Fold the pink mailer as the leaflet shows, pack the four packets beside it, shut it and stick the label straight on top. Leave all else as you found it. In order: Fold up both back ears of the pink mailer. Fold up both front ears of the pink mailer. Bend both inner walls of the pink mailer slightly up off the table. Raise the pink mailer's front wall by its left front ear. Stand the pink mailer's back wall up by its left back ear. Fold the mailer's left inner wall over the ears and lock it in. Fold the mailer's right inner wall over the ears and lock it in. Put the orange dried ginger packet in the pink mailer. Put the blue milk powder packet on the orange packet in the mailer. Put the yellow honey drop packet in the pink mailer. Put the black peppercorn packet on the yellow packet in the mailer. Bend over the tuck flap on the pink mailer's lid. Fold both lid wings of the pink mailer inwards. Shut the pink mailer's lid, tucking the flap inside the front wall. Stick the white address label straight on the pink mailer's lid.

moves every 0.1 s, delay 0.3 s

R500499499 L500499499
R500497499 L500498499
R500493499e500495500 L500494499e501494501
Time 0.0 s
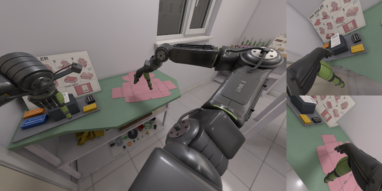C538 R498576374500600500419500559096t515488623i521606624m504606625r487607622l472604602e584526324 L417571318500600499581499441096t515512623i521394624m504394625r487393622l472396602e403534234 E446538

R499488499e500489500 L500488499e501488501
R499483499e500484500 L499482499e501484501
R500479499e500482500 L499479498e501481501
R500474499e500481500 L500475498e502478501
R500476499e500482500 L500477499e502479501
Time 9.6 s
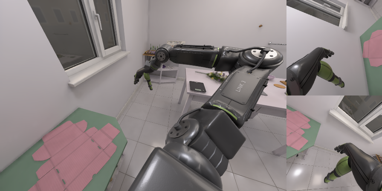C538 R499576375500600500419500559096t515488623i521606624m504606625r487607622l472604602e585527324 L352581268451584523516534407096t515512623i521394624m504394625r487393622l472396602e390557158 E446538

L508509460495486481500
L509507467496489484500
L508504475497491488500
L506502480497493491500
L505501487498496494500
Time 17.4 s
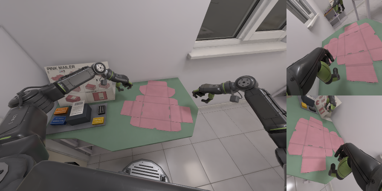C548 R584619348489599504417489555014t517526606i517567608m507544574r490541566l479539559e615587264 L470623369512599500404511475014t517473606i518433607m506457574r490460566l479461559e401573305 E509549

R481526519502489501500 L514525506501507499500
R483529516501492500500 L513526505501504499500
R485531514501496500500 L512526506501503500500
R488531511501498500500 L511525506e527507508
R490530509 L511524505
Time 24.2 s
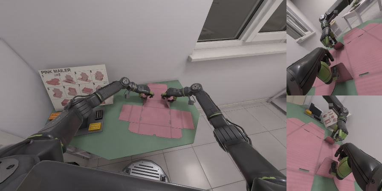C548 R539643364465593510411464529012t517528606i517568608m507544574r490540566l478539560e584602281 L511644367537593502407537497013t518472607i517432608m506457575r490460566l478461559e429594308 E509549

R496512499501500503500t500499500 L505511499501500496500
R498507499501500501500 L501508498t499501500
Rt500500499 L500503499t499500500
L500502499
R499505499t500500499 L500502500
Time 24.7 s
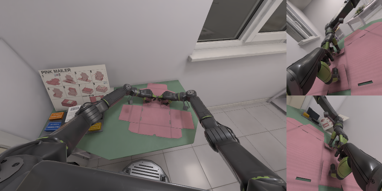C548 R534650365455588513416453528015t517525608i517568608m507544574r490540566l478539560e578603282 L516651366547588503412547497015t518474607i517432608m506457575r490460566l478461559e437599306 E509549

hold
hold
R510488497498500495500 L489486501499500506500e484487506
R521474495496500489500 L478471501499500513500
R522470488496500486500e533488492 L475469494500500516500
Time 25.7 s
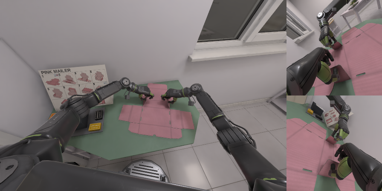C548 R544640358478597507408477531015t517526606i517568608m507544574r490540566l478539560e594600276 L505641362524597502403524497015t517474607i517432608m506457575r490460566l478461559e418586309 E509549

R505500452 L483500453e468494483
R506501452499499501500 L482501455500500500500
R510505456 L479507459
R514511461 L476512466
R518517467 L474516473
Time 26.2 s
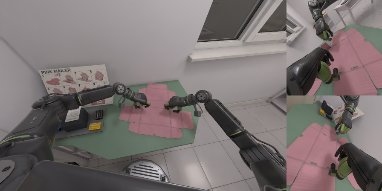C548 R546638333488599504406487531014t517527606i517568608m507544574r490540566l478539560e609602257 L496639339514599502401514496014t518474607i517432608m506457575r490460566l478461559e400581301 E509549

R521520472 L473519479
R522520475 L473521482
R520519478 L474520484
R513512486 L484512489
R505504495 L494504496
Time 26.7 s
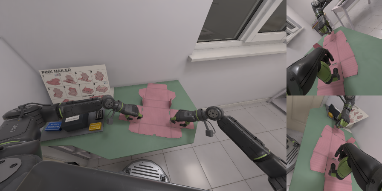C548 R556647314487599504406486531014t517527606i517568608m507544574r490540566l478539560e617599239 L483647323514599502401514496014t518474607i517432608m506457575r490460566l478461559e388581289 E509549

R501501499 L499500499
hold
hold
hold
R498504498 L501505498
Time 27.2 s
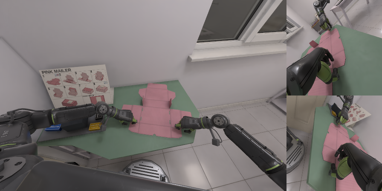C548 R560651310487599504406486531014t517527606i517568608m507544574r490540566l478539560e619598235 L477652320514599501401514496014t518474607i517432608m506457575r490460566l478461559e386581286 E509549

R496510497 L503510497
R496513496 L504512497
R496512497 L504511497
R495508498 L505507497
R494505498 L506503498t500501500
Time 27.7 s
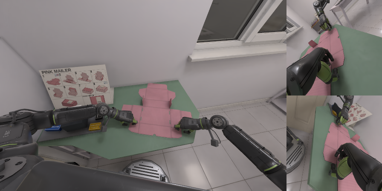C548 R559654309487599503406486531014t517527606i517568608m507544574r490540566l478539560e617600235 L478655319514599501401514497014t518474607i517432608m506457575r490460566l478461559e387583286 E509549

R492505499500500500500t501499502 L506503498
R493505500 L506503498t500500501
R493503500 L505501498
R494501499t501500502 L505499498
R494498499 L505496499e501497504
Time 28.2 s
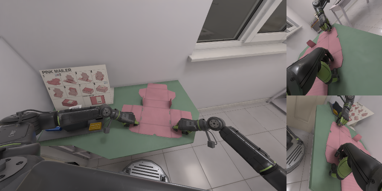C548 R558656310488599504406487531014t516526605i517568607m507544574r490540566l478539560e617601236 L480657319513599502401513496015t517474606i517432608m506457575r490460566l478461559e389584288 E509549

R494494499t502502501 L505492499t502498500
R494490499500500502500 L505488498t502497499
R493487499t502505498 L506485498500500498500t502495498
R491485499501500503500 L508484498t501494497
R489484500t502508496 L510484497500500497500t501493496
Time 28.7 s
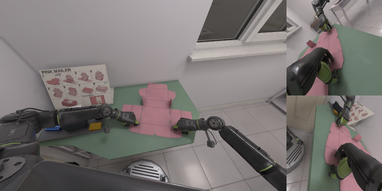C548 R557654309488599504406487531018t517522609i517568608m507544574r490540566l478539560e617600235 L481655318513599501401513497018t517477609i517432608m506457575r490460566l478461559e388582288 E509549

R486484500500501503500t502510495 L513484497500500497500t501491496
R483485501500501504500t502511494 L515484496500500497500t501490496
R480487501501500504500t502512494 L518487496500500496500t501490496
R478491501501500504500t502512496 L519491496500500496500t502490496
R478495502501500504500t502510499 L519495497500500496500
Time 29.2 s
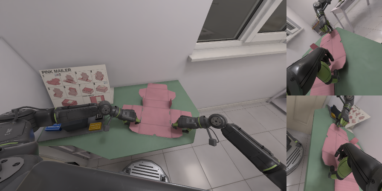C548 R554646310485599505406484531020t517520608i517568608m507544574r490540566l478539560e618599237 L484646319516599502401516497019t517478607i517432608m506457575r490460566l478461559e388580289 E509549

R478498502501500505500 L519497497499500495500t502496501
R478500502502500507500t501500504 L521498496499500493500t501500503
R478502502502500508500t500496505 L522500496500500492500t500503504
R477504502502500508500t499494505 L522503496501500492500t500506506
R477506502503500508500t499494503 L522506496501500491500t500507505
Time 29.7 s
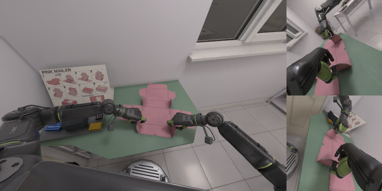C548 R543641311477597507408476530005t519536600i517568608m507544574r490540566l478539560e615602239 L494641317524597501403524497006t518466600i517432608m506457575r490460566l478461559e392584292 E509549

R479510502503500509500t499495503 L521510496500500490500t500506504
R481514501503500509500t499496502 L518514496500500490500t499505503
R486516500503500508500t499497501 L513516497501500491500
R492516500502501506500 L508516498501500494500t499502501
R496512500501501503500 L504512499t499501500
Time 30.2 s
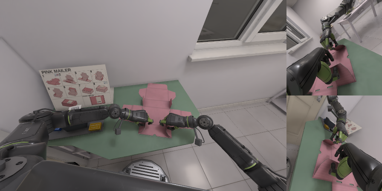C548 R531645312462592511413461529013t518528607i517568608m507544574r490540566l478539560e607610238 L506645315540592502408540497014t518473607i517432608m506457575r490460566l478461559e398593291 E509549

R498508499501500501500t500499500 L502508499500500499500
L501504499500500499500
Lt500499499
R499505500
Rt501499500 Lt500499499
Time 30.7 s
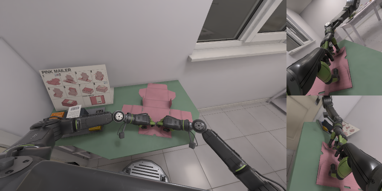C548 R528650313456589514416454528015t517526607i517568608m507544574r490540566l478539560e604613237 L510651315547588502412547498016t517475608i517432608m506457575r490460566l478461559e400599288 E509549

R501502499500500500500 L498500500500500501500t500499499
R511488498498500495500i500499500 L488486501500500506500e490475513
R522473498496500489500 L478470504499500512500e484458520
R525469505495500485500 L478468511499500516500
R523476513495500484500t500501500 L482477517499500518500
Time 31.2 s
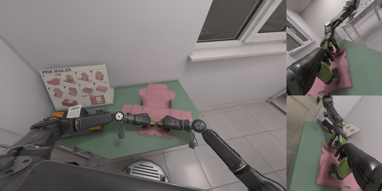C548 R528650313458590513415456529014t517526606i517568608m507544574r490540566l478539560e606611237 L509651315544590502410544498014t517473606i517432608m506457575r490460566l478461559e398594291 E509549

R526483521495500486500i500501500 L480484526500500516500
R531490525496500488500 L476489533500500512500
R539496522 L468496533500500507500
R546500519 L461501530500500502500
R549504516500500499500 L458504528
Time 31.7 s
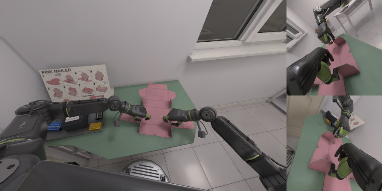C548 R543638319483598505407483531014t517526607i517567608m507544574r490540566l478539560e612601249 L496639325518598501402518497015t517474606i517432608m506457575r490460566l478461559e396579298 E509549

R547507514 L459506527
R544513511 L461513523
R540518508 L463518518
R536521504 L466522513e498504495
R531521501 L470521510
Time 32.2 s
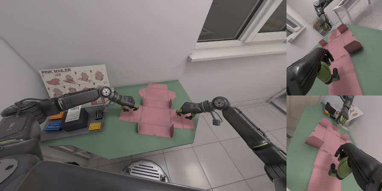C548 R568641329487599504406487531014t517526607i517568608m507544574r490540566l478539560e615597251 L475641341514599501401514497015t517474606i517432608m506457575r490460566l478461559e391578293 E509549

R519514499 L482514505
R507505499 L493505501
R501500499 L499500500
R500499499500500500500
hold
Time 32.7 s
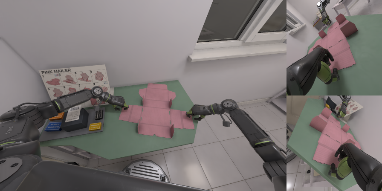C548 R584651331487599504406486531014t517526607i517568608m507544574r490540566l478539560e615598251 L460651347514599501401514497015t517474606i517432608m506457575r490460566l478461559e390581291 E509549

hold
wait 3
R499500500
hold
hold
hold
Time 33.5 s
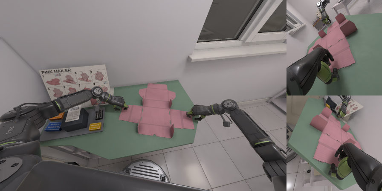C548 R584651331487599504406486531014t517526607i517568608m507544574r490540566l478539560e614598251 L460651347514599501401514497015t517474606i517432608m506457575r490460566l478461559e390581291 E509549

R500504499 L500505499
R500509499 L501511499
R499512500 L502514499
R499511500 L502513499
R497506500 L504507499
R495503500 L505502498
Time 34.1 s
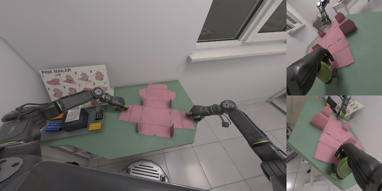C548 R584653331487599503406486531014t517526607i517568608m507544574r490540566l478539560e614599252 L460654347514599501401514497015t517474606i517432608m506457575r490460566l478461559e391582291 E509549

R493503500 L506502498t501500501
R493503500 L506502498
R493501500 L506500498
R494498500 L505498498
R494495500 L505494498
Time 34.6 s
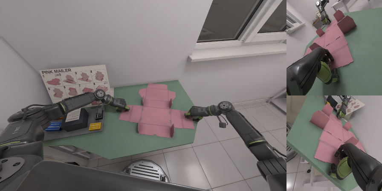C548 R583656332488599504406487532015t517526606i517568608m507544574r490540566l478539560e612600253 L462657347513599502401513497015t517474606i517432608m506457575r490460566l478461559e393584293 E509549

R494491499t500503499 L505490497t501498500
R494487499 L506486497500500498500t501497498
R492485499501500502500t501505498 L507485497t501495498
R490483500501500503500t501506497 L509483497500500498500t501494497
R487482501501500503500 L512482497500500497500t501493496
